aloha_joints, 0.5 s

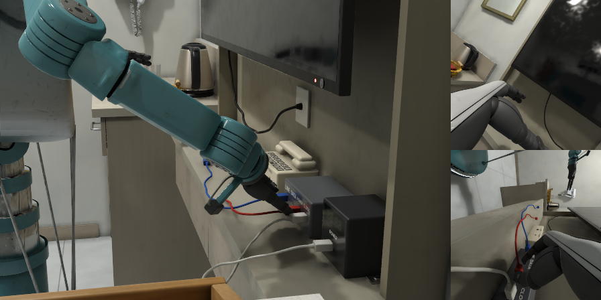R joints -36 63 15 80 -29 41 16, 360 -544 45, 69 -18 -70, 28 96 3, 11, tips 15 28 124, 16 66 126, 7 43 68. L joints -27 18 -4 139 42 -18 49, 380 137 227, 47 -86 -18, -88 -45 -11, 96, tips 15 12 123, 21 -106 124, 4 -106 125. Torso joints 292. Base. Camera -257 -1345 405, 51 82 -25, 85 -53 0
[-0.478, 0.315, -0.064, 2.418, 0.736, -0.308, 0.860, 1.00, 0.015, 0.012, 0.123, 0.021, -0.106, 0.124, 0.004, -0.106, 0.125, -0.626, 1.097, 0.262, 1.396, -0.514, 0.723, 0.287, 0.12, 0.015, 0.028, 0.124, 0.016, 0.066, 0.126, 0.007, 0.043, 0.068, 0.292, 0.000, 0.000, 0.000]

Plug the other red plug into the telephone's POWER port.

[-0.477, 0.315, -0.064, 2.418, 0.736, -0.308, 0.860, 1.00, 0.015, 0.012, 0.123, 0.021, -0.106, 0.124, 0.004, -0.106, 0.125, -0.806, 1.093, 0.384, 1.590, -0.447, 0.582, 0.462, 0.12, 0.015, 0.029, 0.124, 0.016, 0.065, 0.126, 0.007, 0.044, 0.071, 0.292, 0.000, 0.000, 0.000]
